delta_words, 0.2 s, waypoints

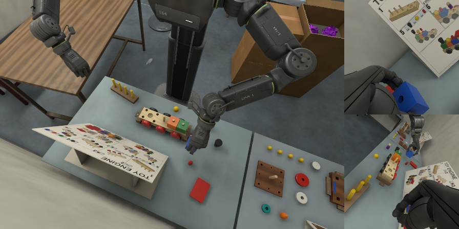R -324 593 486, 0 100 0, 80 0 -61, 0, tips 9 40 101, 18 39 104, 6 37 57, -8 34 51, -18 33 46. L 125 680 217, 0 100 -1, 38 1 92, 39, tips 13 -12 104, 20 -64 105, 6 -64 105, -8 -34 48, -18 -34 44. Base. Camera 801, 5 89 46, 100 -6 0

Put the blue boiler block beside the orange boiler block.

R right 0t502498501i500501501m499500500r500500501l501501500 L left 44 up 17 away 48 tipaway 1 close 14t501481496i499509498m499510497r500500500l500500500 B500500500
